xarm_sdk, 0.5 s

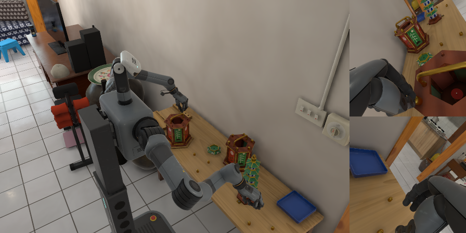R 425 -507 165, 3 -4 -100, 51 -86 5, 38, tips 17 20 123, 26 74 125, 6 74 124, -13 40 67. L 553 311 204, 2 -4 -100, -49 87 -4, 0, tips 16 -41 124, 24 -52 125, 6 -50 125, -13 -41 61. Base. Camera -307 -1063 1345, 40 70 -59, 85 -53 -4
right.set_servo_cartesian([425.4, -506.6, 165.0, 177.3, -0.5, 30.7])
right.set_gripper_position(337)
right.move_thumb(17.1, 19.6, 123.2)
right.move_index(26.0, 74.0, 124.5)
right.move_middle(5.6, 74.1, 124.1)
right.move_ring(-13.1, 40.2, 66.7)
left.set_servo_cartesian([552.8, 311.4, 203.9, -177.6, 0.0, -150.4])
left.set_gripper_position(0)
left.move_thumb(16.5, -41.4, 123.6)
left.move_index(23.9, -52.4, 125.0)
left.move_middle(5.6, -50.3, 124.6)
left.move_ring(-13.3, -41.3, 61.3)
base.move(0.0, 0.0, 0.0)

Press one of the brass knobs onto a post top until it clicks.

right.set_servo_cartesian([425.7, -506.3, 165.0, 177.3, -0.5, 30.7])
right.set_gripper_position(339)
right.move_thumb(17.3, 20.0, 123.2)
right.move_index(26.5, 74.2, 124.5)
right.move_middle(5.6, 73.3, 124.1)
right.move_ring(-13.3, 40.0, 66.2)
left.set_servo_cartesian([550.0, 307.7, 207.1, -177.7, 0.0, -150.4])
left.set_gripper_position(179)
left.move_thumb(16.6, -26.2, 123.5)
left.move_index(25.0, -65.4, 124.0)
left.move_middle(5.6, -67.1, 124.3)
left.move_ring(-13.3, -40.3, 66.4)
